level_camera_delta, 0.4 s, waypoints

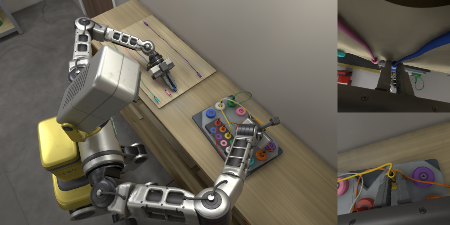R 355 873 424, 53 76 37, 57 0 -82, 11. L 8 904 681, 54 50 -68, 78 -1 62, 11. Base. Camera 928, -1 86 51, 100 1 0

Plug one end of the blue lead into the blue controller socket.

R500511500498500504515 L501501501500500500489 B500500500
